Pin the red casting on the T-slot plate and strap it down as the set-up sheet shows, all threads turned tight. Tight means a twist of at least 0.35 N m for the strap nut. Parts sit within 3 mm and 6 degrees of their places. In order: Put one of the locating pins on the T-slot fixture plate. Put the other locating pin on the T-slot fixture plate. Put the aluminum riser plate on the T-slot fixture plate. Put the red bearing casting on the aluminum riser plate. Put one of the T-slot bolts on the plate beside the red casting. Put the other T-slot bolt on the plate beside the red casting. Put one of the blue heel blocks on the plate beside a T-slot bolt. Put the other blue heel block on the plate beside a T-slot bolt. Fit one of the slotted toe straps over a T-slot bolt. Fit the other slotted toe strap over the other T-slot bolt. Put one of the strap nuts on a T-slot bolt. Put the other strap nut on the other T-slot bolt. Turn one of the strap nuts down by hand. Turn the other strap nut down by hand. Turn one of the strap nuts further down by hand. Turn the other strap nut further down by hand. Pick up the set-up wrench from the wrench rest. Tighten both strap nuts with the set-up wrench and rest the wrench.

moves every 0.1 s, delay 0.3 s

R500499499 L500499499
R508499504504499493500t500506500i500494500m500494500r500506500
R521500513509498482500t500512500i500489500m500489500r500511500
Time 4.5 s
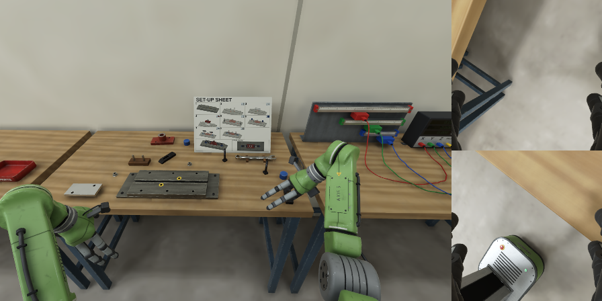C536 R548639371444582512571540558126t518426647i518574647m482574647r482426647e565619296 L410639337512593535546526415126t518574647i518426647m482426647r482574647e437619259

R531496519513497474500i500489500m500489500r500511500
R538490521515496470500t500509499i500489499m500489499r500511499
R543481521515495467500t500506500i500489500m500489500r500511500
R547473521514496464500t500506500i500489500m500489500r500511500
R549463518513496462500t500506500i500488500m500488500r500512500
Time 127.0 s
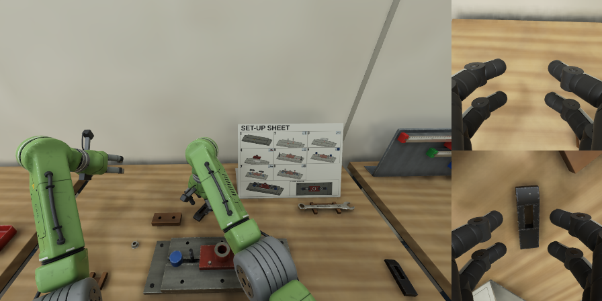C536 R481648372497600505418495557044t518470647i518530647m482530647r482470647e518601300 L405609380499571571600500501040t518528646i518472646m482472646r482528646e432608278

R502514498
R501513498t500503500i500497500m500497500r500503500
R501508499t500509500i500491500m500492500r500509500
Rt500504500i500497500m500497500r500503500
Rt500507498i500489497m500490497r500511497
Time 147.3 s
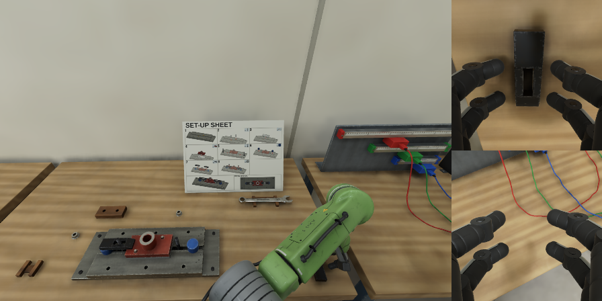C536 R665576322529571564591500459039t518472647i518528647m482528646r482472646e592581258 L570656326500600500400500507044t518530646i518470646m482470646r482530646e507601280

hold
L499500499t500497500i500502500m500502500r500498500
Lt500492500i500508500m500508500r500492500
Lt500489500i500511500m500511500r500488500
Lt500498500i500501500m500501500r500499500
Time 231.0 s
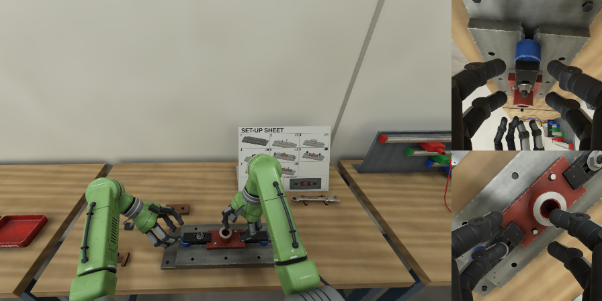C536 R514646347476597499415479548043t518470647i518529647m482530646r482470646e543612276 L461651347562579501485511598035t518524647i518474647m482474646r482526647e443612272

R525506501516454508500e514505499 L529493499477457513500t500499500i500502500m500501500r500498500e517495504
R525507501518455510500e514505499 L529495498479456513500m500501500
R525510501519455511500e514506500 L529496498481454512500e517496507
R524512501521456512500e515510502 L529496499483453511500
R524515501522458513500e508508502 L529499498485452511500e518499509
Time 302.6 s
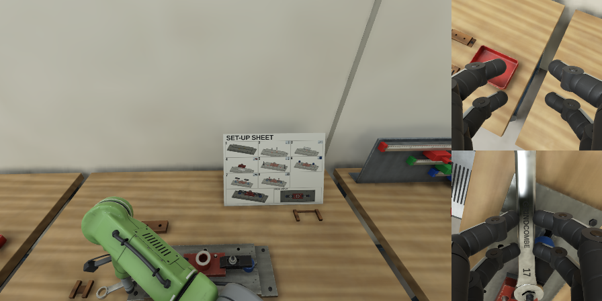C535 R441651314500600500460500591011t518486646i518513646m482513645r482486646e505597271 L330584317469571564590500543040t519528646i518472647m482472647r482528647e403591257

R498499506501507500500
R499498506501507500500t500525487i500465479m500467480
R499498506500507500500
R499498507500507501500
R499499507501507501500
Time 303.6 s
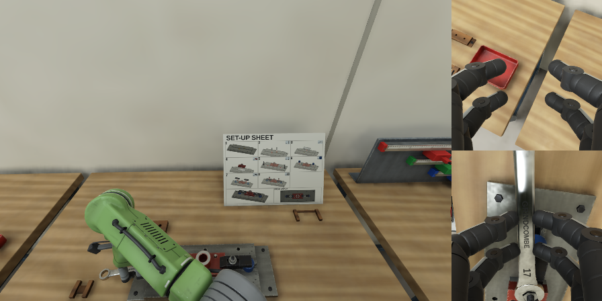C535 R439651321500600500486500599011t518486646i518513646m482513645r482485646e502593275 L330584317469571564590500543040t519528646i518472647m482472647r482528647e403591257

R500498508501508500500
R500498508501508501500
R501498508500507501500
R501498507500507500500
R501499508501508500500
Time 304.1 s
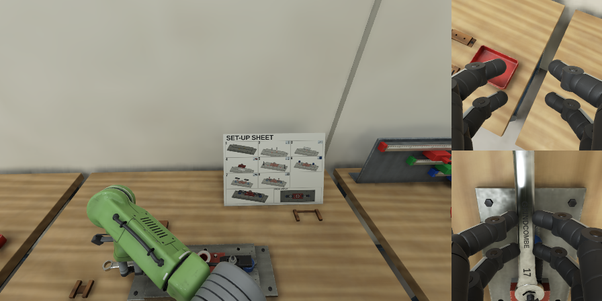C535 R439651323500600500498500600011t518486646i518513646m482513645r482485646e501592277 L330584317469571564590500543040t519528646i518472647m482472647r482528647e403592257

R501499508501508500500
R501498508501507500500
R502498508501507500500
R502498509501508500500
R502499509500508500500t500526486i500467480
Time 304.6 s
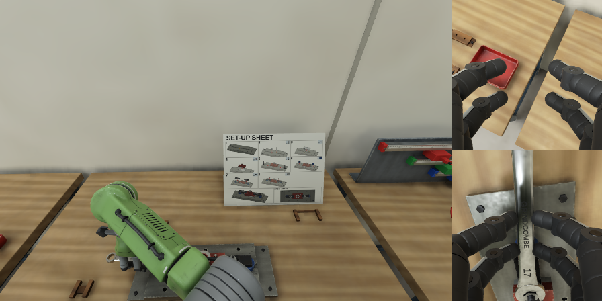C535 R439651327500600500511500599011t518486646i518512646m482513645r482485646e500591279 L330584317469571564590500543040t519528646i518472647m482472647r482528647e403592257

R502499509500508500500
R503498509501508500500
R503498509501508500500
R503498509501508500500
R503498509501508500500
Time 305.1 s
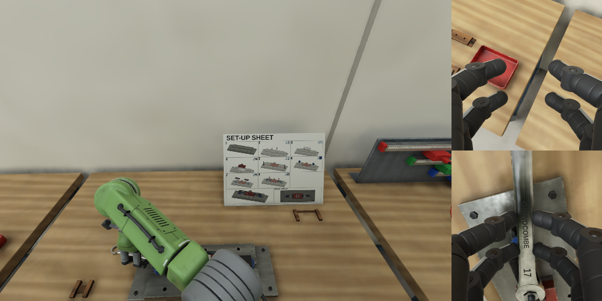C535 R440651329500600499524501597011t518485646i518512646m482513645r482485646e500590281 L330584317469571564590500543040t519528646i518472647m482472647r482528647e404592257

R504498509501508500500
R501499499500499500500
hold
R501500499t501527485
hold
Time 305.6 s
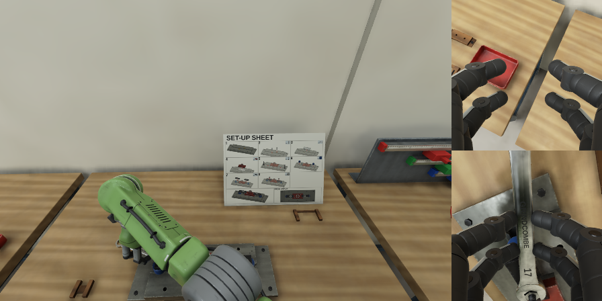C535 R440651331500600500532500595011t518485646i518512646m482513645r482486646e500589282 L331584317469571564590500543040t519528646i518472647m482472647r482528647e404592257

hold
hold
Rt500529483i499463476m499463477r499539475
R501499502500501500500t500532481i500460472m500460473r500542471
R502498504501503500500t500533480i500459471m500459472r500543470
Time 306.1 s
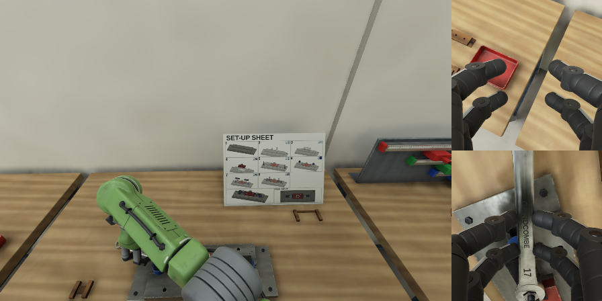C535 R440651330500600499530500595011t519486646i518512646m482513645r482486646e500590282 L331584317469571564590500543040t519528646i518472647m482472647r482528647e404591257

R502498505501504501500e499504503 Le499499500
R503498505501504501500e500505503
R503498506501505500500t500533480
R503498507501505500500
R503499508500505500500
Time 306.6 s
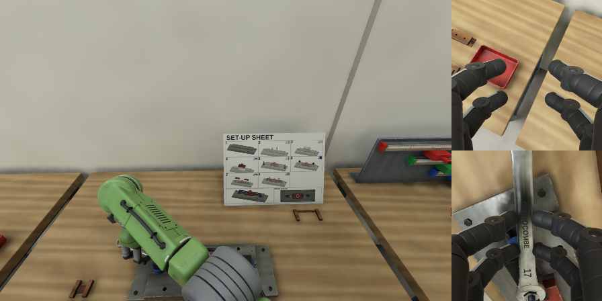C535 R440651332500600500534500594010t519485646i518512645m482513645r482486646e500590283 L330584317469571564590500543040t519528646i518472647m482472647r482528647e404591258

R504498507500506500500
R504498507501506500500
R504498507501505500500
R504498507501505500500i500460473
R501500499500499500500
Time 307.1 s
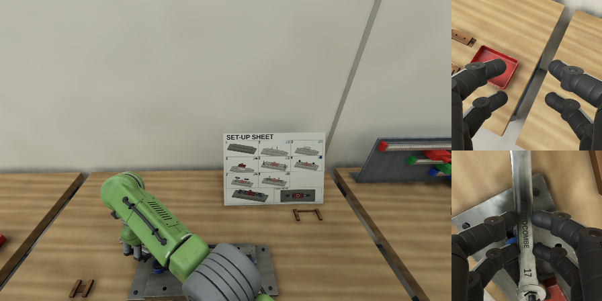C535 R441651333500600499541501591010t518485646i518512645m482513645r482486646e500589284 L331584317469571564590500543040t519528646i518472647m482472647r482528647e404591257

hold
hold
hold
R502498500
hold
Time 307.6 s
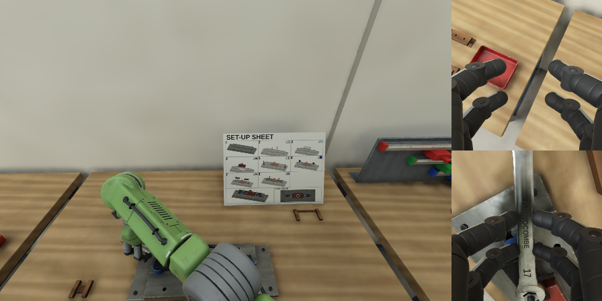C535 R441651333500600499541501591010t519486646i518512646m482513645r482486646e500589283 L331584317469571564590500543040t519528646i518472647m482472647r482528647e404591257

R501499499501498500500t500531481i500461474m500461474r500541472
R499498495501491500500t500530482i500463476m500463476r500540474e499508497 Le499499500
R498497491501486500500t500529484i500464477m500465478r500538476
R499498490501487500500t500527485m500465479
R499498492500491500500i500464478m500466480r500537477
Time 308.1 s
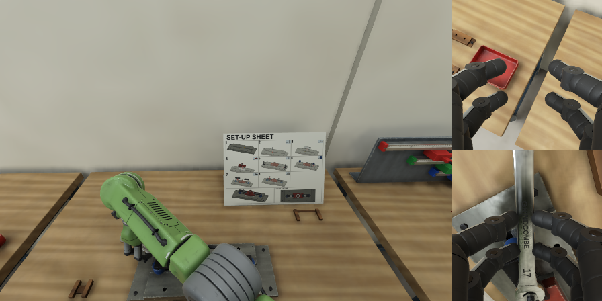C535 R441650332500600500536500593010t519486645i518513646m482513645r482485646e500590282 L331583317469571564590500543040t519528646i518472647m482472647r482528647e404590257

R500500495500495500500t500525486
R501499497500499500500
R502499501500505500500
R502499504499508501500t499524487i500463478m500466480r500536478
R499499504500506501500
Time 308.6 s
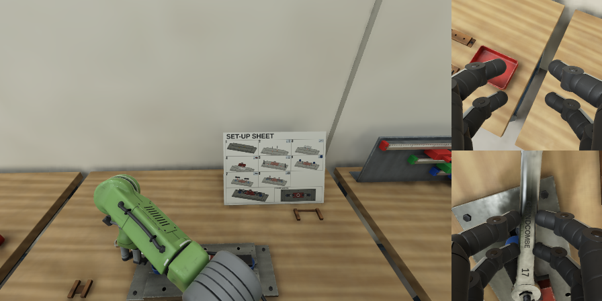C536 R440650330500600501525499597011t519488645i518515646m482513645r482486646e500591280 L331583317469571564590500543040t519528646i518472647m482472647r482528647e404589256

R494498502500502500500
R488497501t500524487
R487494500
R493486499
R505482500
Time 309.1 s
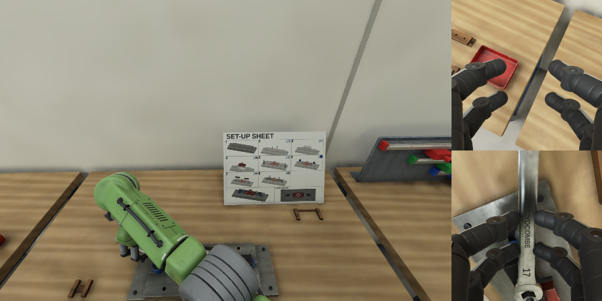C535 R437649332500600500533500594011t518488645i518514646m482513646r482486646e497589283 L330583317469571564590500543040t519528646i518472647m482472647r482528647e404590256

R525486505500498500500
R543494511500497500500
R554500515500496500500
R559504517500496500500
R560506517500496500500
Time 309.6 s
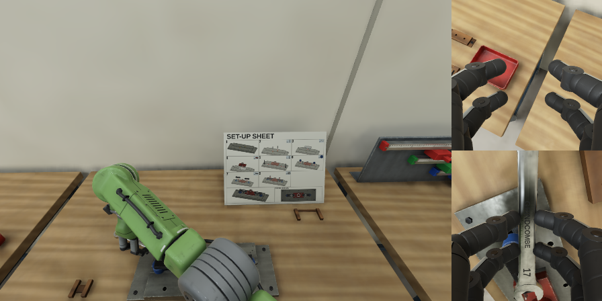C535 R444644335500600501530500595011t519488645i518514646m482513646r482486646e503587283 L331583317469571564590500543040t519528646i518472647m482472647r482528647e404589256

R560505517500496500500
R560504517500496499500
R559504517500496499500
R560504516499496499500
R561502517500495499500
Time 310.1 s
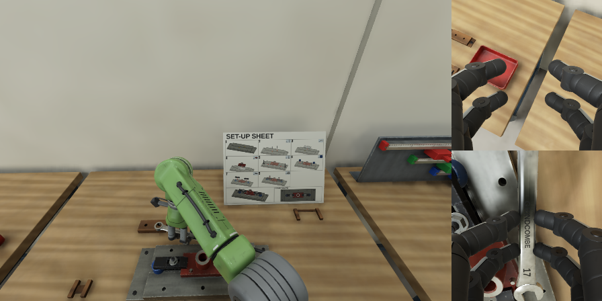C535 R475646344499600501523499597011t519488645i518514646m482513646r482486646e521594281 L330583317469571564590500543040t519528646i518472647m482472647r482528647e404589256

R560501517500495499500
R559501516500496499500
R559501516500496500500
R559501517500496500500
R559501517500496499500
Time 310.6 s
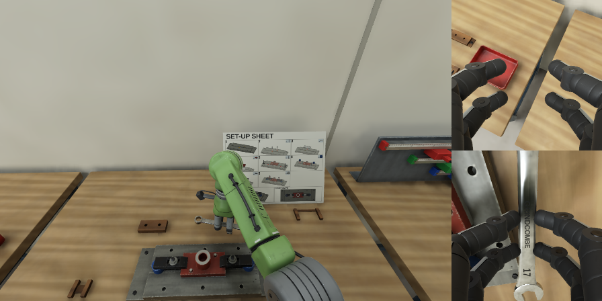C535 R507648354499600500515500599011t519488645i518514646m482513646r482486646e534597282 L330583317469571564590500543040t519528646i518472647m482472647r482528647e403589256

R559501517501496499500
R559502517501496499500
R559504516500496499500
R558506516500496500500
R558507517501496500500
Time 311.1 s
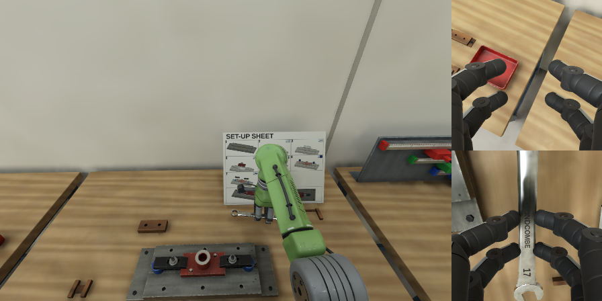C535 R542649364499600500506500600011t519488645i518514646m482513646r482486646e546598287 L330583317469571564590500543040t519528646i518472647m482472647r482528647e403589256

R559508517501496499500
R556510516501496499500
R552511515501496499500
R543512512501497499500
R526515507
